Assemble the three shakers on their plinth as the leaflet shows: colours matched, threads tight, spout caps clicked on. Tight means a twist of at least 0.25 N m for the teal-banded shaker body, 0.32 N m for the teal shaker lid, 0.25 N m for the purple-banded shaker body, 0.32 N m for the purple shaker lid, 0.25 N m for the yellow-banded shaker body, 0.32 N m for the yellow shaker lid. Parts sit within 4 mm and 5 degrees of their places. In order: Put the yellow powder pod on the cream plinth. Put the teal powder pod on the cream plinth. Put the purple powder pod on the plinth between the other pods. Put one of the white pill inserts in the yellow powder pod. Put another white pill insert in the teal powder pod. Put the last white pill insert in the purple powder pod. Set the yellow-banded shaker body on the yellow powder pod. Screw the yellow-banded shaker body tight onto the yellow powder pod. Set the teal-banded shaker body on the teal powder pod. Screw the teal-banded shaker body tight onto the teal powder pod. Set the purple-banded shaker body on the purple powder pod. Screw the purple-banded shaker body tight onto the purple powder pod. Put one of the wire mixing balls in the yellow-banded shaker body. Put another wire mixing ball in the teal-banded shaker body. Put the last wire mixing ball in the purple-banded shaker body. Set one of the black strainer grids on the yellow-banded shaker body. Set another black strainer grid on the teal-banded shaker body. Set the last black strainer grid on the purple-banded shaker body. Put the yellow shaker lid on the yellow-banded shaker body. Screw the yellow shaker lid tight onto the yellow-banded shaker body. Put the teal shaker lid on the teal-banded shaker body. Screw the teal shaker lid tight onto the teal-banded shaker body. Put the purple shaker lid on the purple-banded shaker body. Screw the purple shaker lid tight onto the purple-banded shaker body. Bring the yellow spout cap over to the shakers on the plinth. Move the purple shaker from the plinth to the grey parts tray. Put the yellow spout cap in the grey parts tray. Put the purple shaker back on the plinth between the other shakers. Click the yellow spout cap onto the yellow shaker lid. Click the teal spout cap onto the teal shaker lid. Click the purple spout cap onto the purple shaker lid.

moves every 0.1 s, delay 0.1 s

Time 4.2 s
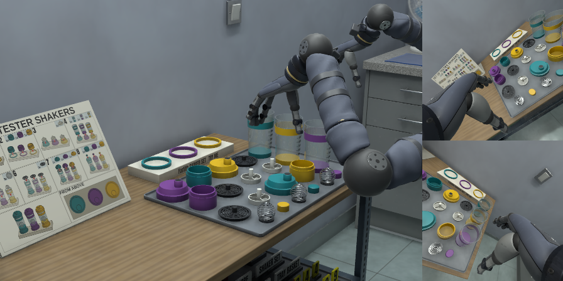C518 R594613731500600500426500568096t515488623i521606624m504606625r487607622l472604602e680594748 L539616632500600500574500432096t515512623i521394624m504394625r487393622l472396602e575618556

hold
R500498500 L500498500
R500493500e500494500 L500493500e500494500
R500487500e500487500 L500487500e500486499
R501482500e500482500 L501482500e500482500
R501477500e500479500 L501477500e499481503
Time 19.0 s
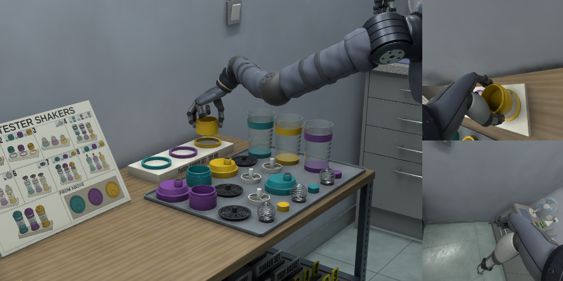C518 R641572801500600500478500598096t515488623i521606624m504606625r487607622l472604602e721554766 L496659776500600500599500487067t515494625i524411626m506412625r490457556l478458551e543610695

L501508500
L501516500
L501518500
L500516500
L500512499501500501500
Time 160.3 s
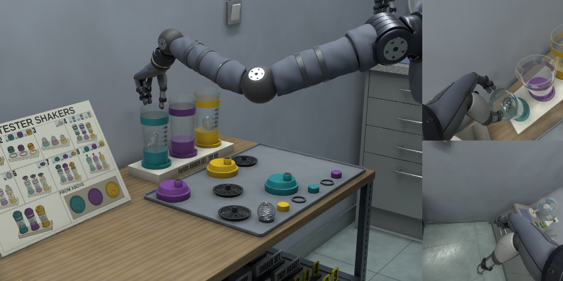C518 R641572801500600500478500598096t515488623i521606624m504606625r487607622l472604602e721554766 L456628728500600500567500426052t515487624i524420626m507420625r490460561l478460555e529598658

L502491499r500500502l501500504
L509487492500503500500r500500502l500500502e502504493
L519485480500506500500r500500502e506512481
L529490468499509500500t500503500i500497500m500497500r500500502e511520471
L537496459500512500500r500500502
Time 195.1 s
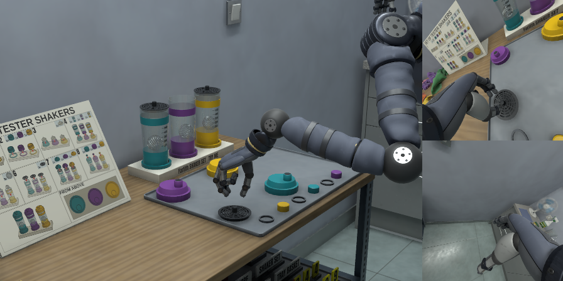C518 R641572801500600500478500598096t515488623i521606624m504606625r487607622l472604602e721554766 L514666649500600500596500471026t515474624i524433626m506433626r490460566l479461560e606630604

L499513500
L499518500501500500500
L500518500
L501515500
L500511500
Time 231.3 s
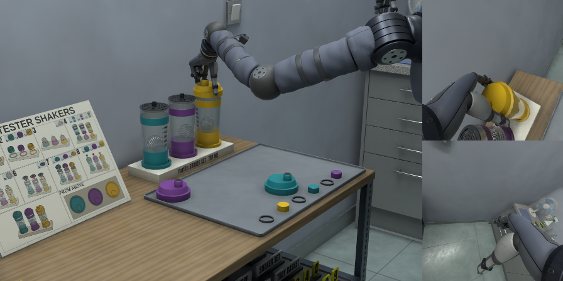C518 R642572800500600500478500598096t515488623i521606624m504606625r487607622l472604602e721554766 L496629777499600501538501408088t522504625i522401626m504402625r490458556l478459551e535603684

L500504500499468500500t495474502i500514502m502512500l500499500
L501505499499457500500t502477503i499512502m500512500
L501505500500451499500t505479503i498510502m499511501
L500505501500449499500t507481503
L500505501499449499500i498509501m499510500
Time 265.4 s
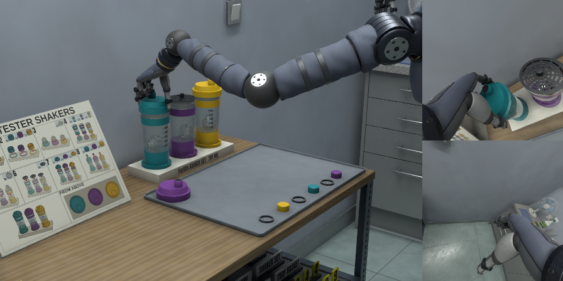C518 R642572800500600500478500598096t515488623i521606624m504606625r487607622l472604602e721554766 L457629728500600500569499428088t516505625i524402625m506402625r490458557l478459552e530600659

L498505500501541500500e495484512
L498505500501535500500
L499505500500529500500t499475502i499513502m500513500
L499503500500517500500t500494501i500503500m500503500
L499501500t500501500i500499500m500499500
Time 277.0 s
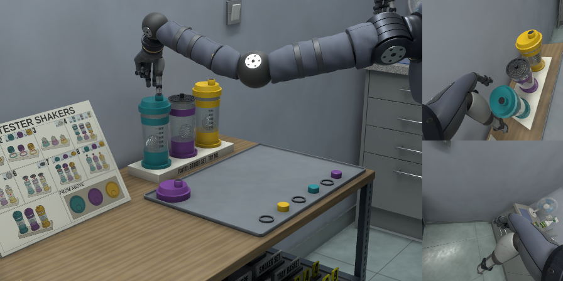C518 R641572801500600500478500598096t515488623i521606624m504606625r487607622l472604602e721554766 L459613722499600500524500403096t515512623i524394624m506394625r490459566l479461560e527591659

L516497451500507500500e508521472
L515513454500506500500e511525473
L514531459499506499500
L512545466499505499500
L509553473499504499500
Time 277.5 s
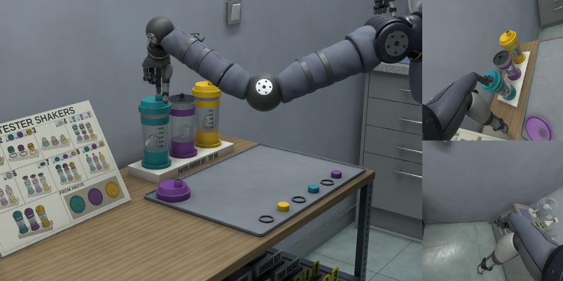C518 R641572801500600500478500598096t515488623i521606624m504606625r487607622l472604602e721554766 L467619698499600501512501401096t515512623i524394624m506394625r490459566l479461560e534606646

L507557478499503499500
L506558480499503500500
L506557481499503500500
L507555481500503500500
L506546484500502500500
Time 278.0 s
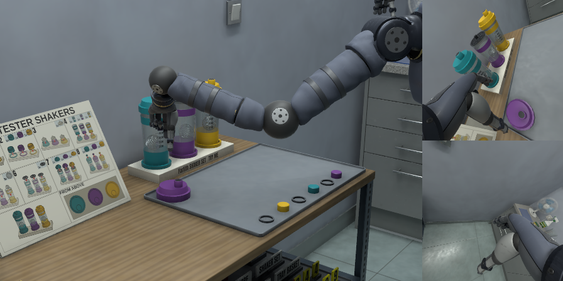C518 R641572801500600500478500598096t515488623i521606624m504606625r487607622l472604602e721554766 L470650686500600500506500400096t515512623i524394624m506394625r490459566l479461560e543619642

L504532488
L502518493500501500500
hold
hold
hold
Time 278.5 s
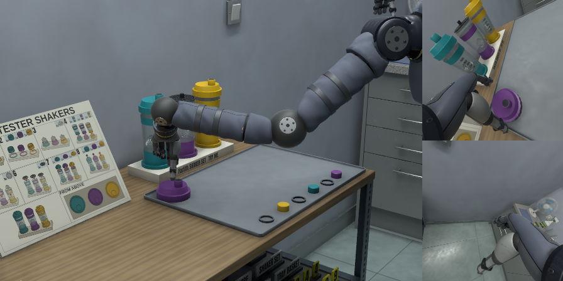C518 R641572801500600500478500598096t515488623i521606624m504606625r487607622l472604602e721554766 L472663682500600500504500400096t515512623i524394624m506394625r490459566l479461560e546621641

L500500500
L500502500
L500509500
L501517500499500500500
L501524500
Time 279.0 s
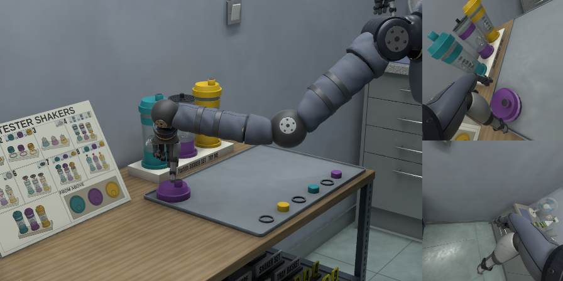C518 R641572801500600500478500598096t515488623i521606624m504606625r487607622l472604602e721554766 L472666681500600499504499400096t515512623i524394624m506394625r490459566l479461560e546622642

L500528500
L500523500
L500515500
L500509500
L500505500t500492501i500504501m500504500
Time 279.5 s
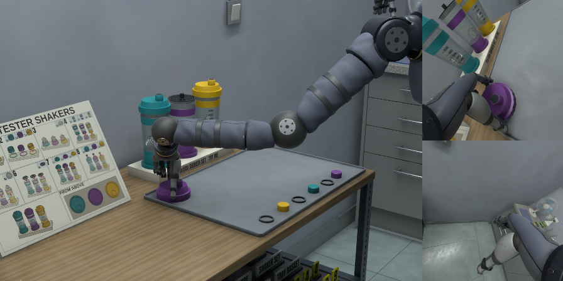C518 R641572801500600500478500598096t515488623i521606624m504606625r487607622l472604602e721554766 L472677682500600499504499400096t515512623i524394624m506394625r490459566l479461560e546623644

L501503500t500491501i500511501m500510500
L500502500t500492501i500507501m501505500
Lt500498501i500501500m501500500
Lt500483503i499505502m500505501r500500498l500500499
Lt501469502i499513503m499513501r500500497l500500497
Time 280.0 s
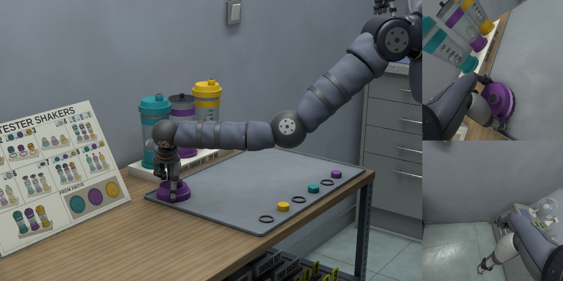C518 R641572801500600500478500598096t515488623i521606624m504606625r487607622l472604602e721554766 L472678681500600499504499400091t515506624i524400625m506399625r490459566l479461559e546623644

Lt501458499i499519503m499519500
Li499520502r500500497l501500497
Lr500500497l501499498
L500500501l501499498
L500495501501500500500t502461498r500500497l500500498
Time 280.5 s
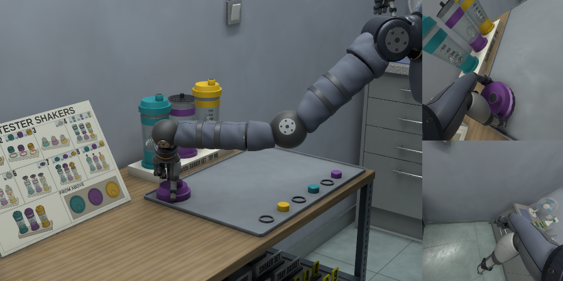C518 R641572801500600500478500598096t515488623i521606624m504606625r487607622l472604602e721554766 L472678681500600499505499400088t515503625i524400625m505400626r490459561l479460555e546623644

L500487501
L501473504501498500500r499500497l500500498
L501460509501496500500
L502451513500494500500
L501447516500493500500m501519499r500499498l500499499
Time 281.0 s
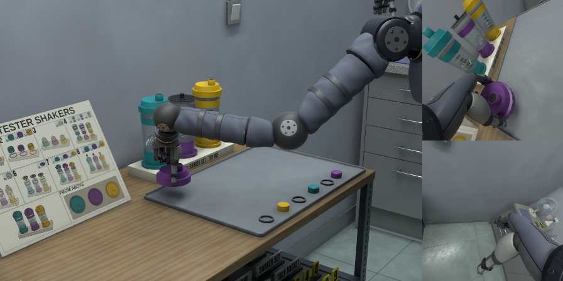C518 R641572801500600500478500598096t515488623i521606624m504606625r487607622l472604602e721554766 L472658686499600500511500401088t515503625i524400625m505400626r490460558l479460553e547623642

L501445517500492500500
L501445518500492499500
L501445517500493499500r500499499l500499499
L501445517500493500500
L502447521500491500500
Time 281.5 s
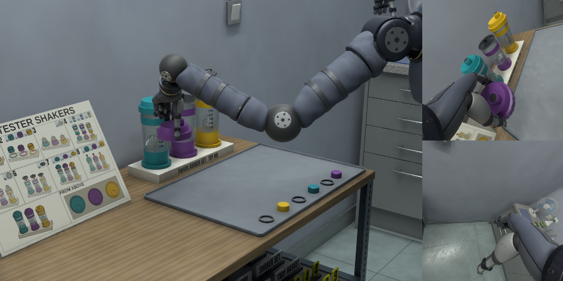C518 R641572801500600500478500598096t515488623i521606624m504606625r487607622l472604602e721554766 L473631695500600500524500403088t515503625i525400625m506400626r490458556l478458551e541617644

L502449526500488500500
L503456535500485500500
L503465543501481500500
L503478550501478500500
L503489555501476500500
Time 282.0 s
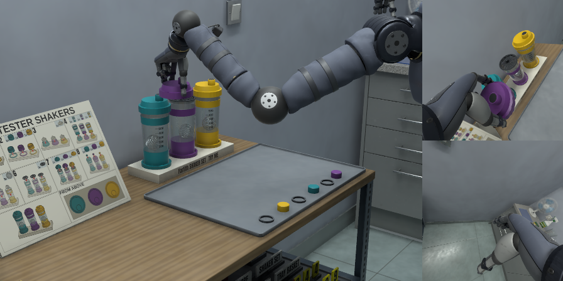C518 R641572801500600500478500598096t515488623i521606624m504606625r487607622l472604602e721554766 L474610715500600500553500415088t515503625i525400625m506400626r490458556l478458551e534607651

L504496558501475500500
L504500558501475500500
L503506556501475500500e496490541
L503510553501477500500
L503510541501483500500
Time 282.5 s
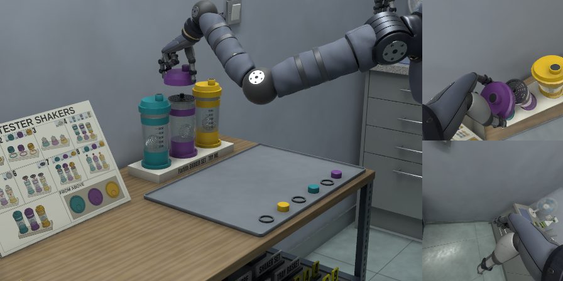C518 R641572801500600500478500598096t515488623i521606624m504606625r487607622l472604602e721554766 L476611745500600500585500448088t515503625i525400625m506400626r490458556l478458551e531600670

L503507527501489500500
L502504512500494500500
L501502503t503462498i497520502r500499499
L500500500501500501500
hold
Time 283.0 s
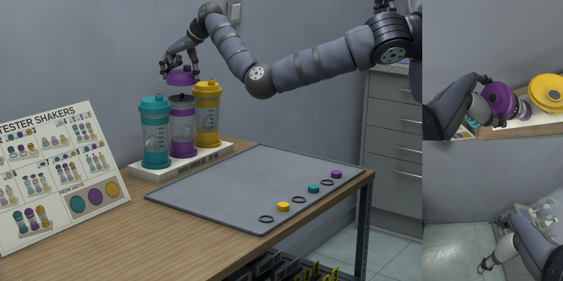C518 R641572801500600500478500598096t515488623i521606624m504606625r487607622l472604602e721553766 L476613752499600501590501457088t516503625i524400625m506400626r490457556l478458551e532601678

hold
L499506499500500498500
L497512498500500495500
L496516498500500493500
L495518499501500493500
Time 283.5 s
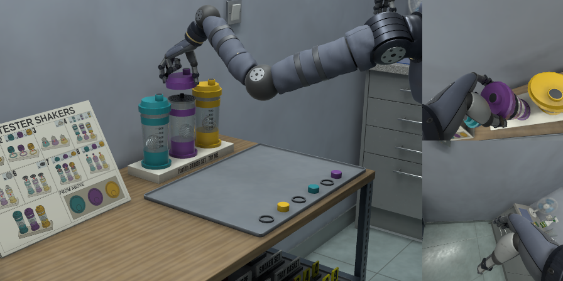C518 R641572801500600500478500598096t515488623i521606624m504606625r487607622l472604602e721554766 L475618752506600501590495457088t517503625i523400625m506400626r490457555l478458551e533601678

L497518500501501495500
L498515500500500497500t500461499i499520503
L499510499
L501505500500499500500
L504502500499492500500
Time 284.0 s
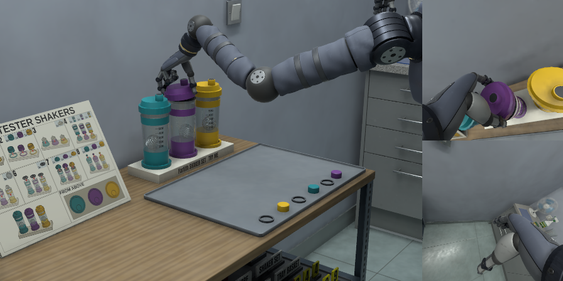C518 R641572801500600500478500598096t515488623i521606624m504606625r487607622l472604602e721554766 L475625752511599501591490459088t515504625i524400626m506400626r490457555l478458551e534603679

L505500501498485500500
L506500502498480500500
L506501501498478500500
L504501501497477503500
L503502501497477506500
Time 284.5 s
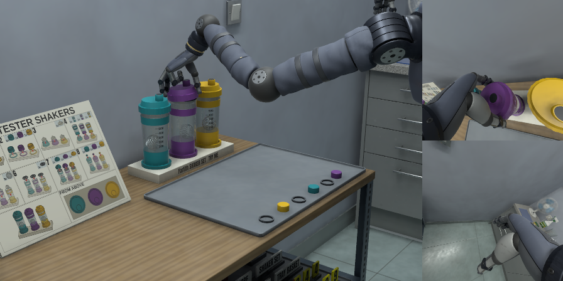C518 R641572801500600500478500598096t515488623i521606624m504606625r487607622l472604602e721554766 L477626752509600501599491493088t515504625i524400626m506400626r490457555l478458551e536604685

L503502500497477507500
L502502500498477506500
L500502501499478504500
L499502500499480502500t503461498i498520502
L499501500499487500500
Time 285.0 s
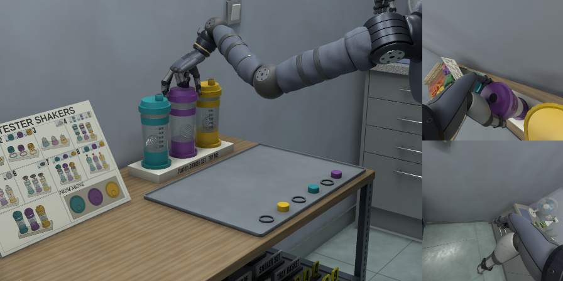C518 R641572801500600500478500598096t515488623i521606624m504606625r487607622l472604602e721554766 L477627753500600500594500535088t515504625i524400626m506400626r490457555l478458551e540603694

hold
hold
hold
L499503500
L498506501500503500500
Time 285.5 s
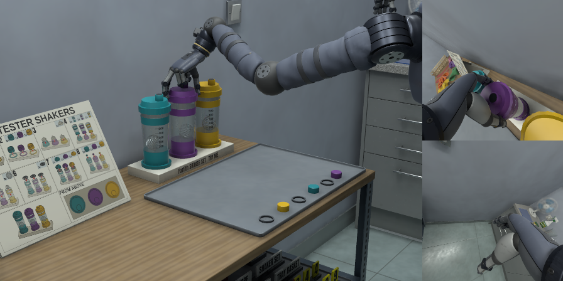C518 R641572801500600500478500598096t515488623i521606624m504606625r487607622l472604602e721554766 L476627752500600500592500539088t516503624i524400626m506400626r490457555l478458551e540603696

L499505501500517500500
L499504500500533500500
L499505499500543500500e487509455
L499505500500548499500
L500504500500551499500
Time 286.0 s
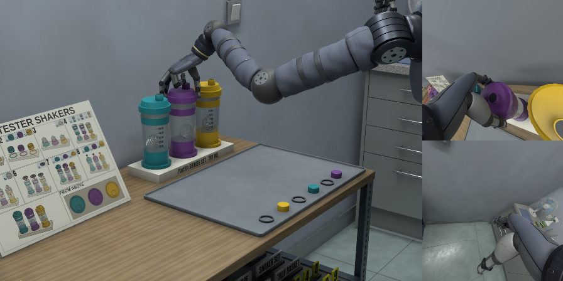C518 R641572800500600500478500598096t515488623i521606624m504606625r487607622l472604602e721553766 L476628752500600499598499480088t516504624i524401626m506400625r490457555l478458551e535606680

L500504501500552500500
L500504502501551500500
L500504501501550499500
L500504500500550499500
L500504501500549500500
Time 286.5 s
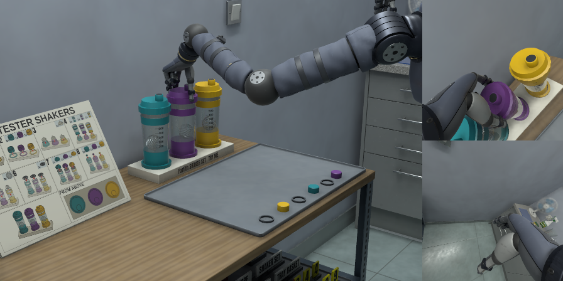C518 R641572800500600500478500598096t515488623i521606624m504606625r487607622l472604602e721553766 L476628752500600499542499409088t516504624i524401626m506400625r490457555l478458551e531601671

L500504501501546500500
L500504501501542499500t500467500i499516502m500515500
L501502501500528499500t500486501i500507501m500506500
L501500502500512500500t500501500i500499500m500499500
L501500501t500502500i500498500m500498500
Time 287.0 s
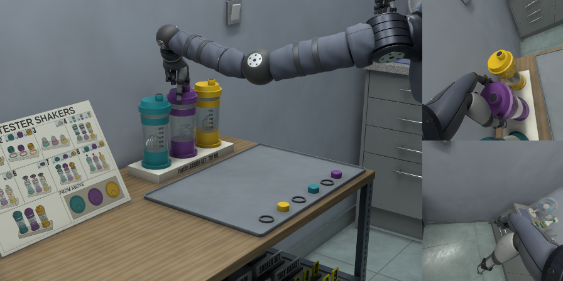C518 R641572801500600500478500598096t515488623i521606624m504606625r487607622l472604602e721553766 L476628753500600499484499401090t516505624i524400625m505400625r490457555l478458551e531592684

L500499499t500502500i500497500m500497500
L500497499t500502500i500497499m500496500
L500495500500499500500t500505499i500497499m500496500r500501504l500501503
L500493500500486500500t499504499m501497500
L500491500500470500500r500502507l501502506
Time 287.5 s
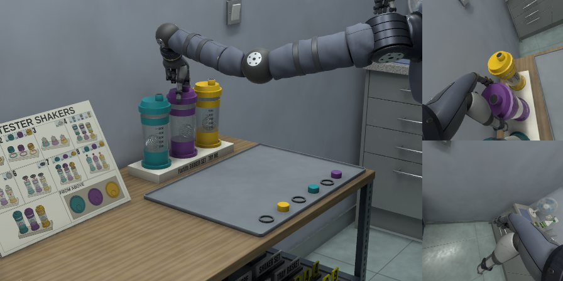C518 R641572801500600500478500598096t515488623i521606624m504606625r487607622l472604602e721553766 L476626753500600499492499400096t516511623i524397625m506394625r490458558l478459553e530593681

L501493499500460500500t499501500r500501503l500501503
L501497499500455500500i500497499r500500502l500500503
L501499500500452500500r500500502l500500502
L501500502501451500500e504512497
L500500502500450500500r500500502
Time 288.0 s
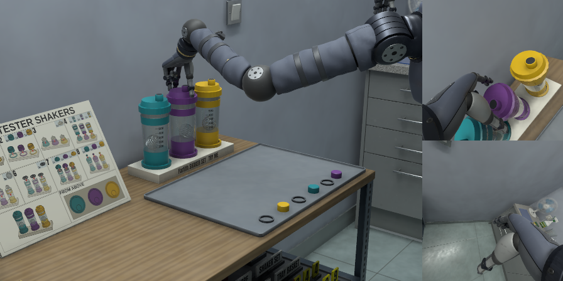C518 R641572800500600500478500598096t515488623i521606624m504606625r487607622l472604602e721554766 L476625752500600500569499427096t515512623i524395624m506394625r490459563l478460558e531601670

L500501501500450500500r500500502l501500501
L500501500500450500500
L501503500499450500500
L501504501499452500500r500501501l500501501
L501506501499455500500t500499501i500502501m500501500
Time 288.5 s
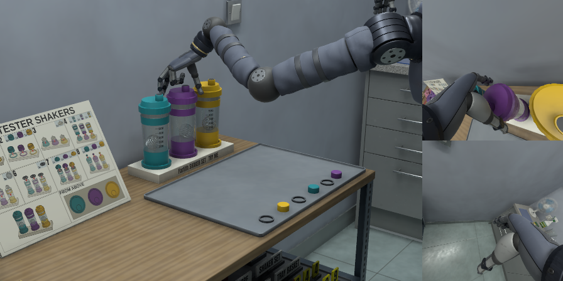C518 R641572801500600500478500598096t515488623i521606624m504606625r487607622l472604602e721554766 L476626753500600500599500511096t515512623i524394624m506394625r490459566l479460559e536603687

L501507500499469500500t500490501i500510501m500510500
L501505500499487500500t500492502i500505501m500505500
L501503499t500480504i500510502m500511501r500499498l500499498
Lt501467503i499515502m500515500r500500497l501500497
Lt502460501i499520502m500518499l501499497
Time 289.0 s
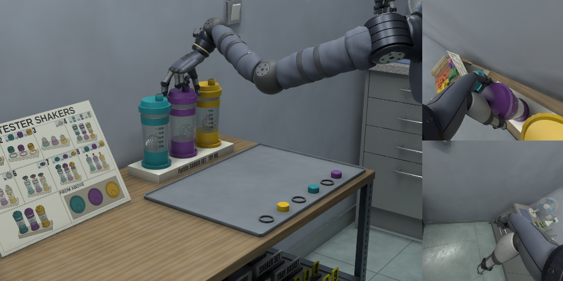C518 R641572800500600500478500598096t515488623i521606624m504606625r487607622l472604602e721554766 L476627752500600500592500539089t515505625i524401626m506401626r490460564l479461558e539602695

Lr500500497l501499497
Li498519502r500500497
L500504500499508499500l500500498
L500506500500524499500r500500497l500500498
L500507499500538500500
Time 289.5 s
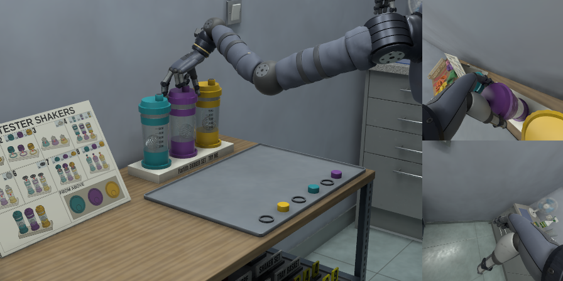C518 R641572801500600500478500598096t515488623i521606624m504606625r487607622l472604602e721554766 L476627753500600500597500524088t516505625i524402626m506402626r491460560l479460554e538603691

L500507499499546500500t500462500m500517499r500499497l500499498e487506454
L500507500499550499500
L500507500499551499500
L500507500500551499500r499499499l500499498
L500507500500551499500
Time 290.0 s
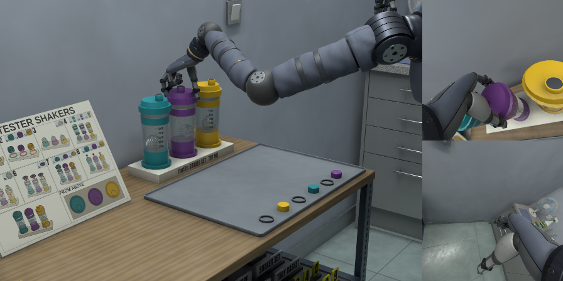C518 R641572800500600500478500598096t515488623i521606624m504606625r487607622l472604602e721554766 L476628753500600499579500439088t516505625i524401626m506402625r490459557l479459552e532603670

L499507500500550499500
L499507500500549499500r500499499
L499507500500548499500
L499507500500545499500
L500506500500538499500t499476502i499513502m501512500
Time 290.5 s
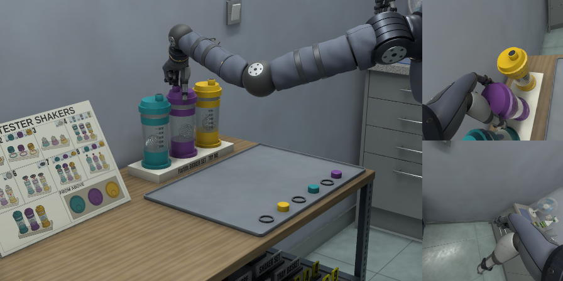C518 R642572800500600500478500598096t515488623i521606624m504606625r487607622l472604602e721554766 L476628753500600499503499400088t516504625i524401626m506402625r490458556l478458551e530596677

L500504501500522499500t500494501i500503501m500503500
L500503501t500501500i500499500m500499500
L500502500500502500500t500502500i500498500m500497500
L500501499t500502499i500497499m500496500
L500498500t500502499i500496499m500494500r500501501l500500501
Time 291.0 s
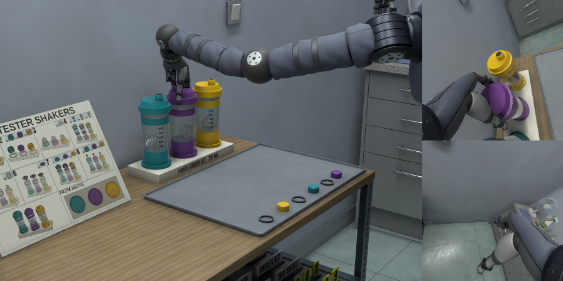C518 R641572801500600500478500598096t515488623i521606624m504606625r487607622l472604602e721554766 L476628753500600499484499401094t516508624i524398625m506399625r490458556l478458551e530591683

L500495500500495500500t499504499i500496499r500501504l501502503
L500492500500480500500l501502505
L501491500500466500500r500501506l501503504
L501494499501457500500l500501505
L501498499501453500500r500501505
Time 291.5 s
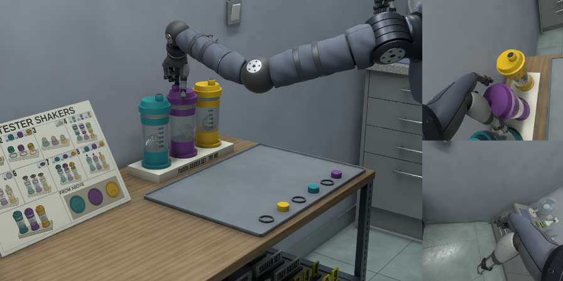C518 R641572800500600500478500598096t515488623i521606624m504606625r487607622l472604602e721553766 L476625752500600499537499407096t515512623i524394624m506394625r490460563l479461557e530597671

L501500501500452500500r500500502l500500503
L501500502500451500500r500500502
L501500502500450500500
L500500501500450500500r500500501
L500502500500450500500
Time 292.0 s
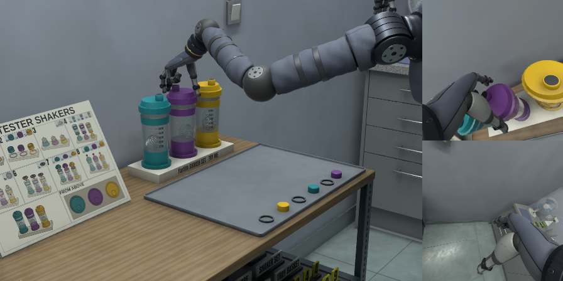C518 R641572801500600500478500598096t515488623i521606624m504606625r487607622l472604602e721553766 L476625753500600500593500464096t515512623i524394624m506394625r490460566l479461559e532601674

L501504500500450500500
L501505501499453500500
L501506501499460500500t500496501i500505501m500505500
L502506501499476500500t500493501i500508501m501500500
L501505500t500488503i499507502m500507501r500500499l500500499
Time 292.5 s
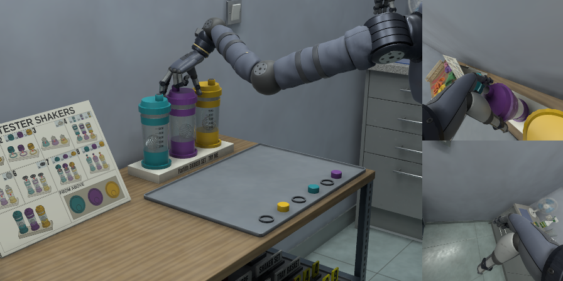C518 R641572801500600500478500598096t515488623i521606624m504606625r487607622l472604602e721553766 L476628753500600500592500538094t515507624i524400625m506396625r490460566l479461559e538601694

Lt500498500i500501500m500504500r500500501l500500501
hold
Lt500492502i500504501r499500500l501500500
Lt500476503i499510502m500508500r500500497l501499498
Lt501461501i499517502m500515500
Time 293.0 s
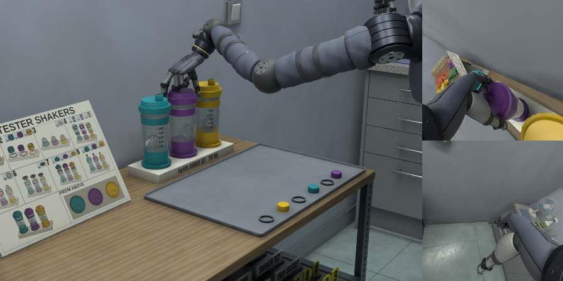C518 R641572801500600500478500598096t515488623i521606624m504606625r487607622l472604602e721553766 L476628753500600500592500538091t516506625i524400626m506400625r490460565l479461559e538601694

Lt501460500i499519502m500517500r500500497l501500497
L500502499500510500500i499520502m500518500r500500497l500500497
L499504499500527500500t500462499i498520502m500519500r500500497
L499505499500540500500r500500497l500500498
L500505499500547499500r500500497l500499498
